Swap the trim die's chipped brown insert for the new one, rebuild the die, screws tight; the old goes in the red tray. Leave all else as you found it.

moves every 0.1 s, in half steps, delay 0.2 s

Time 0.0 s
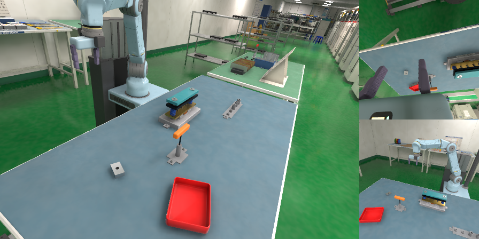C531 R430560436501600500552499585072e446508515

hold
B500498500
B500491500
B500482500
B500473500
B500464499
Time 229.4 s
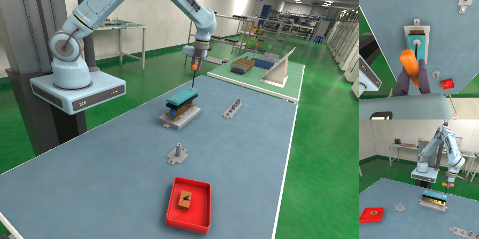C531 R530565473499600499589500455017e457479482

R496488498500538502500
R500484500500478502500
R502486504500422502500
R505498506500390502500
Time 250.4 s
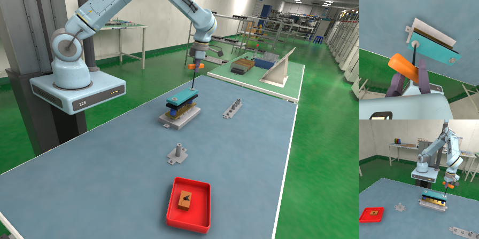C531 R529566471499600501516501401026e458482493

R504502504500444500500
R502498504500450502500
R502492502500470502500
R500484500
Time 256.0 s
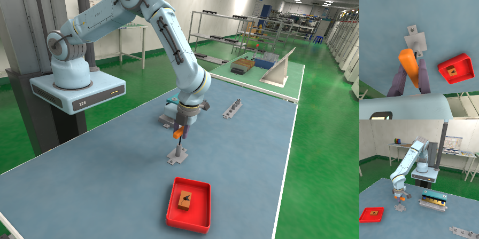C531 R517597384499600500584501446031e470500433

R502486498
R504470498500500500513
R498450502
R489432507
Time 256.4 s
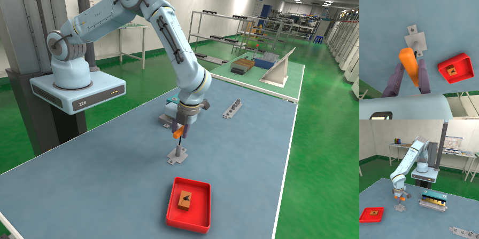C531 R517595384499600500584501446032e470500433

R468426520
R451434532
R455450529
R470468519
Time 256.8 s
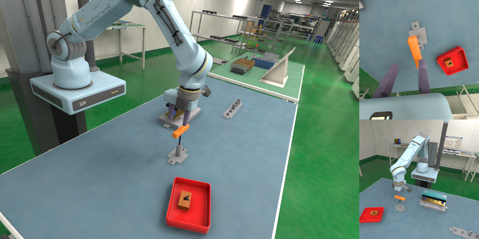C531 R514582386499600500584500446045e465491437

R487486508
hold
R500500500
hold
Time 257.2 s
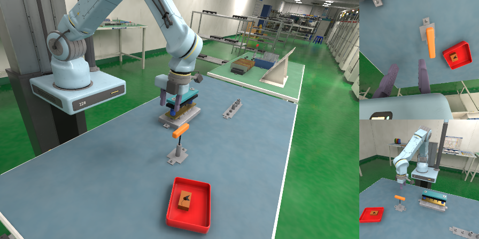C531 R507575391499600500584500446045e458482441

hold
hold
hold
hold
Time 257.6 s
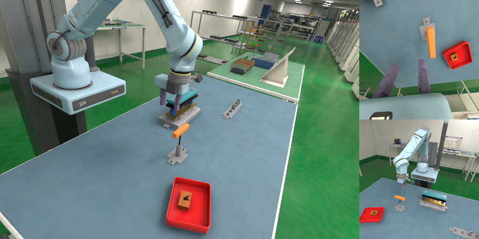C531 R507575391499600500584501446045e458482441

hold
hold
hold
hold
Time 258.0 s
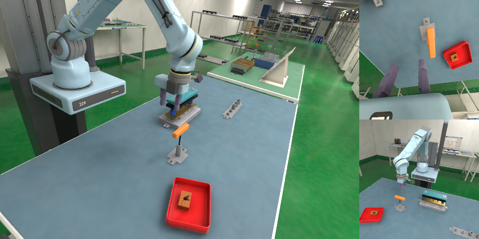C531 R507575391499600500584501446045e459482441

done
